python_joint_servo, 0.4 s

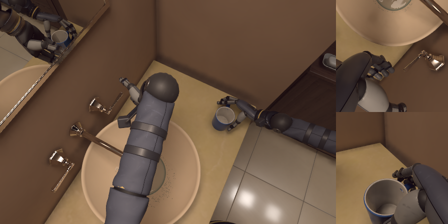R joints 64 32 -92 65 -111 9 -126, 696 -97 885, 12 63 -77, 99 -2 14, 96, tips 15 -12 123, 21 106 124, 4 106 125, -13 107 122, -28 104 102. L joints 98 25 -90 58 71 -79 -116, 762 260 1175, 82 40 -41, 32 27 91, 62, tips 15 -8 124, 21 -85 125, 4 -86 125, -12 -87 121, -28 -88 109. Torso joints 769. Camera 417 266 1784, 37 -14 -92, -30 -95 3
right.servo_j([1.115, 0.550, -1.609, 1.127, -1.932, 0.150, -2.197])
right.gripper.move(0.096)
right.move_thumb(0.015, -0.012, 0.123)
right.move_index(0.021, 0.106, 0.124)
right.move_middle(0.004, 0.106, 0.125)
right.move_ring(-0.013, 0.107, 0.122)
right.move_little(-0.028, 0.104, 0.102)
left.servo_j([1.709, 0.439, -1.564, 1.008, 1.241, -1.377, -2.031])
left.gripper.move(0.062)
left.move_thumb(0.015, -0.008, 0.124)
left.move_index(0.021, -0.085, 0.125)
left.move_middle(0.004, -0.086, 0.125)
left.move_ring(-0.012, -0.087, 0.121)
left.move_little(-0.028, -0.088, 0.109)
torso.move(0.769)

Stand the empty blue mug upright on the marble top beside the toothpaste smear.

right.servo_j([1.116, 0.554, -1.603, 1.134, -1.939, 0.157, -2.191])
right.move_index(0.021, 0.105, 0.125)
left.move_index(0.020, -0.086, 0.125)
left.move_ring(-0.012, -0.086, 0.121)
left.move_little(-0.027, -0.087, 0.109)
